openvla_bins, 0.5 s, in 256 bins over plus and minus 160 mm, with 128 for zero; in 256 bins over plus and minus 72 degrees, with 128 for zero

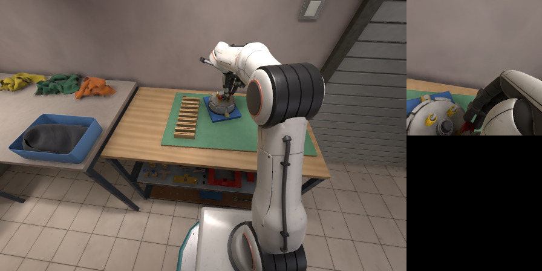R 147 -241 893, 2 60 80, 63 -63 46, 14, tips 22 45 178, 34 82 178, 9 80 177, -14 61 79, -31 59 72. Base. Head 5 52. Camera 1465, 0 -62 -79

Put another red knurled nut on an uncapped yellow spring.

129 133 134 128 128 128 0 128 128 128 128 128 128 128 128 128 128 128 128 128 128 128 128 128 128 128 128
